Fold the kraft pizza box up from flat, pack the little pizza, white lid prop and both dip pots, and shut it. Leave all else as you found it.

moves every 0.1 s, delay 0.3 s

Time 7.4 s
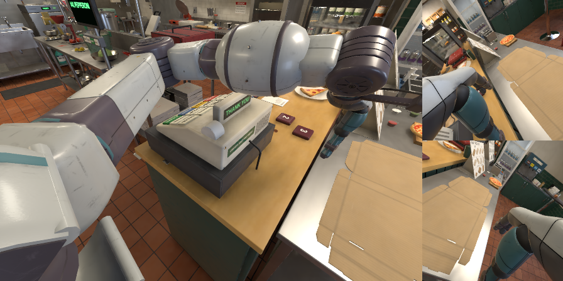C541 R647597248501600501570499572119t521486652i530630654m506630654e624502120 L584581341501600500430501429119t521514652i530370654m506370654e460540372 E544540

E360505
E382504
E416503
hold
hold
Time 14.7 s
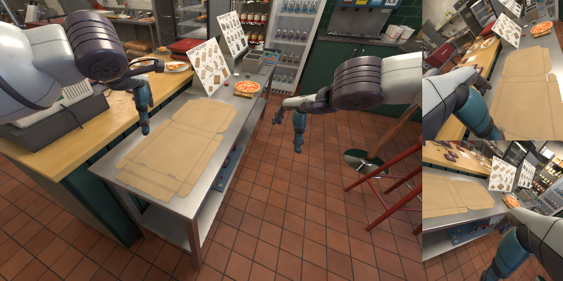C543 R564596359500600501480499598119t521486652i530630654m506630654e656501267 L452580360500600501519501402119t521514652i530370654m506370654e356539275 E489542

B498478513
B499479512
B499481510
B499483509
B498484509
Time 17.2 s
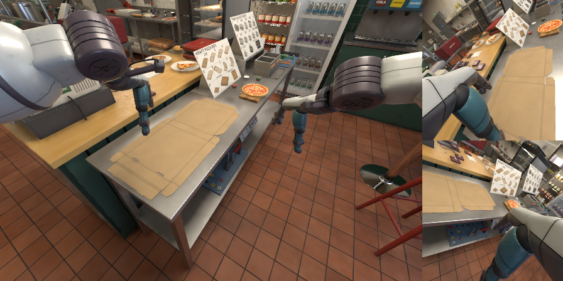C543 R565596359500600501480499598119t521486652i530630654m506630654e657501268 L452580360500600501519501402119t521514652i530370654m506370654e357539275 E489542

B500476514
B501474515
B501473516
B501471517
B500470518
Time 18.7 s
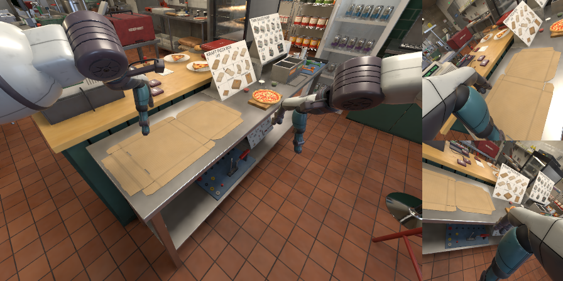C543 R564596359500600501480499598119t521486652i530630654m506630654e656500267 L452580360500600501519501402119t521514652i530370654m506370654e356539275 E489542

B501458525
B501457525
B501457526
B501457526
B501456526
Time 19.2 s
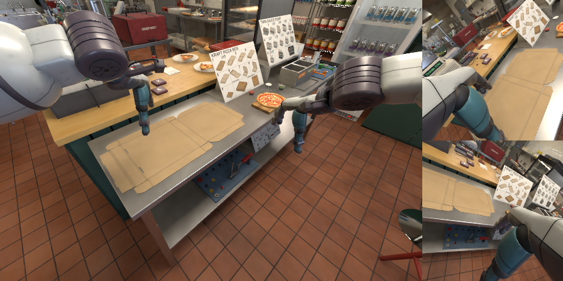C543 R564596359500600501480499598119t521486652i530630654m506630654e657501268 L452580360500600501519501402119t521514652i530370654m506370654e357539275 E489542

B501455526
B501455527
B501456527
B501456527
B501456526
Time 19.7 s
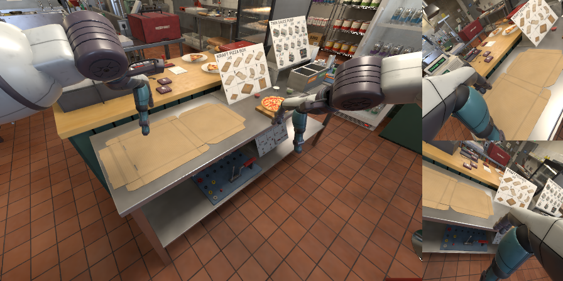C543 R565596359500600501480499598119t521486652i530630654m506630654e656501267 L452580360500600501519501402119t521514652i530370654m506370654e355539276 E489542

B501456526
B501456526
B501456526
B501457526
B501458525
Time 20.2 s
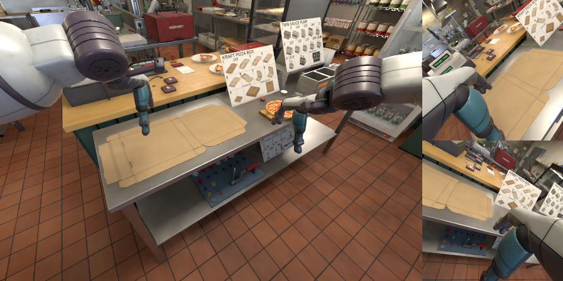C543 R564596359500600501480499598119t521486652i530630654m506630654e656500266 L452580360500600501519501402119t521514652i530370654m506370654e356539276 E489542

B501458525
B501459524
B501460524
B501461523
B501462523
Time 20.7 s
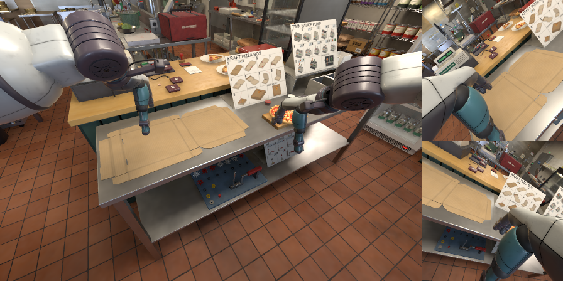C543 R565596359500600501480499598119t521486652i530630654m506630654e656501267 L452580360500600501519501402119t521514652i530370654m506370654e356539276 E489542

B500463522
B500464521
B500465520
B501466520
B501468519
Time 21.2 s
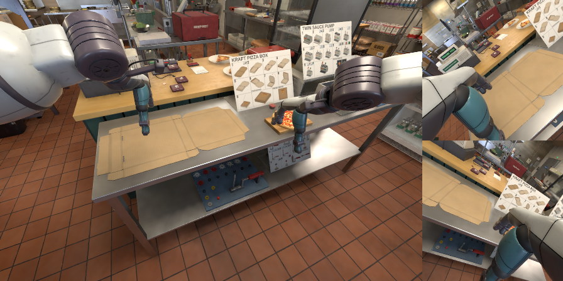C543 R564596359500600501480499598119t521486652i530630654m506630654e656500267 L452580360500600501519501402119t521514652i530370654m506370654e356539275 E489542

B501470519
B500471518
B500472517
B500474515
B501476514
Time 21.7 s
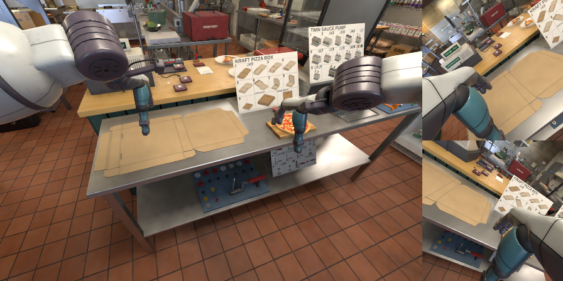C543 R564596359500600501480499598119t521486652i530630654m506630654e656501267 L452580360500600501519501402119t521514652i530370654m506370654e356539275 E489542

B501478513
B500479512
B500481511
B500483511
B500485509
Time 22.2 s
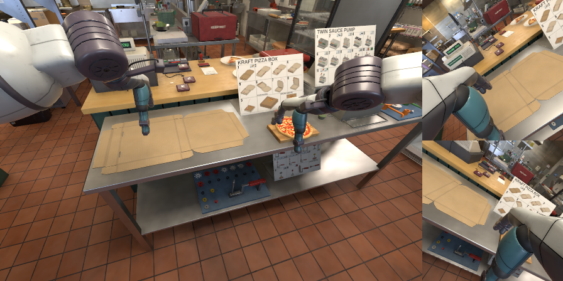C543 R564596359500600501480499598119t521486652i530630654m506630654e656501267 L452580360500600501519501402119t521514652i530370654m506370654e356539275 E489542

B500486508
B500488507
B500490506
B500493504
B500495503
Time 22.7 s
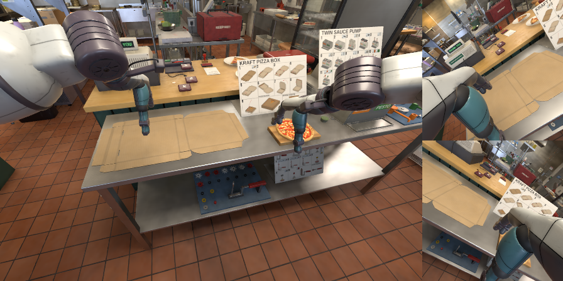C543 R564596359500600501480499598119t521486652i530630654m506630654e657501268 L452580360500600501519501402119t521514652i530370654m506370654e356539275 E489542

B500497502
hold
hold
hold
R500496500 L500496500e502515502
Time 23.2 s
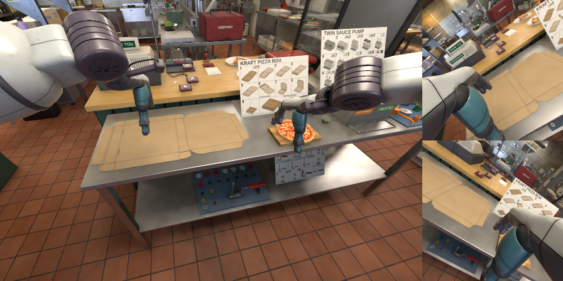C543 R564596359500600501480499598119t521486652i530630654m506630654e657501268 L452580360500600501519501402119t521514652i530370654m506370654e357539275 E489542

R500487500501500500500e503497497 L501486500501500500500e508538506
R500479501e504490496 L500479500e515551507
R500479500e502484498 L500480500e522551505
R500486500e498481501 L500488500e526549504
R500499499499500500500e498491503 L500501500499500501500e526551505
Re499500503 L499509500e518538504
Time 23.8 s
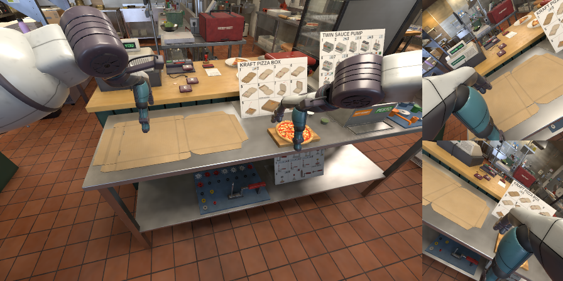C543 R564595361500600502480498598119t521486652i530630654m506630654e658503269 L452578362501600502519502402119t521514652i530370654m506370654e359554278 E489542

Le508517503
R500497501500500500500
hold
hold
hold
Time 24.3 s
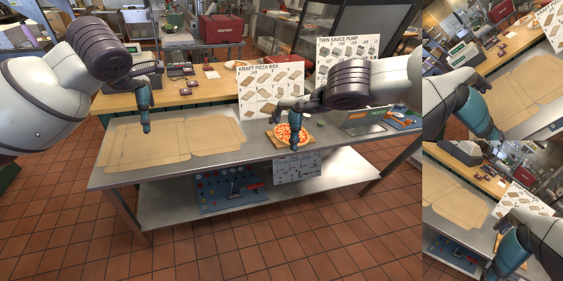C543 R564598363500600502480498598119t521486652i530630654m506630654e657504272 L451582364501600501519501402119t521514652i530370654m506370654e368578282 E489542

R501500501
R503500502500501500500
R506499502
R508498502501502500500
R510498503501502500500
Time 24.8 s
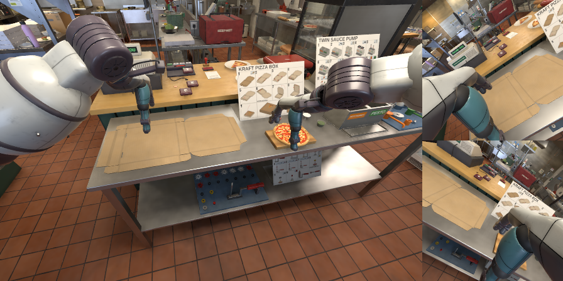C543 R564598364500600501480499598119t521486652i530630654m506630654e657504272 L451582364500600501519501402119t521514652i530370654m506370654e368578282 E489542

R512499504501503500500
R514499505500503501500e505504492
R516499505501504501500
R518498505501504500500
R519499505501505500500
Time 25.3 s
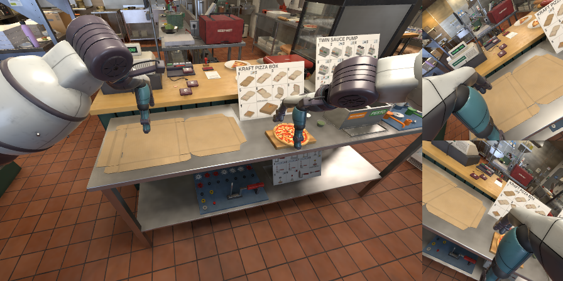C543 R568597365500600502483498599119t521486652i530630654m506630654e659506270 L451582364500600501519501402119t521514652i530370654m506370654e368578282 E489542

R520499505501505501500e508510488
R521500505501505501500e508512488
R521501505500505501500
R522502505500506501500
R522503506500506501500
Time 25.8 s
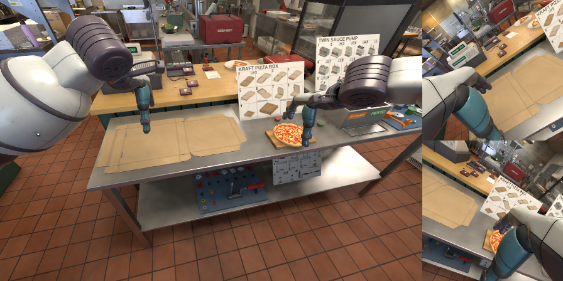C543 R577597368499600504491496599119t521486652i530630654m506630654e663511264 L451582364500600501519501402119t521514652i530370654m506370654e368578282 E489542

R521504506500505502500
R520506505500505502500e507522491
R519507505500505502500e508525490
R517508505500505502500e506526493
R515510505499505502500e505526495
